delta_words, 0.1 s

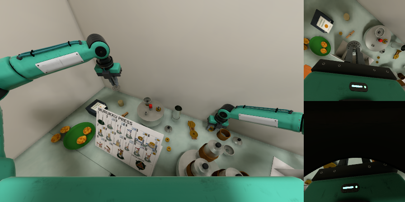R 439 687 360, -1 100 0, 96 1 -28, 36. L -208 350 461, 0 98 17, 100 0 -2, 11. Base. Head 0 47. Camera 721, 0 73 68, 100 0 0

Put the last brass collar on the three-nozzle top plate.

R right 1 up 42 tipaway 0 close 10 L right 22 down 22 away 10 tipaway 0 close 11 B500500500
